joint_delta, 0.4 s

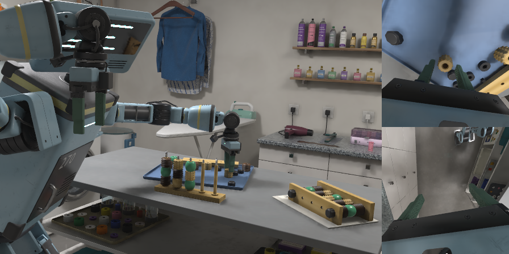R joints 40 123 19 118 135 -101 34, 308 -379 1193, 0 0 -100, 0 100 0, 110. L joints 108 57 -81 55 85 -88 20, 574 557 886, 0 0 -100, -38 92 0, 50. Torso joints 404. Base. Camera 644 -1252 1338, -13 98 -15, 99 14 4

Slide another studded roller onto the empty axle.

L494499501499500506500500 B500500500
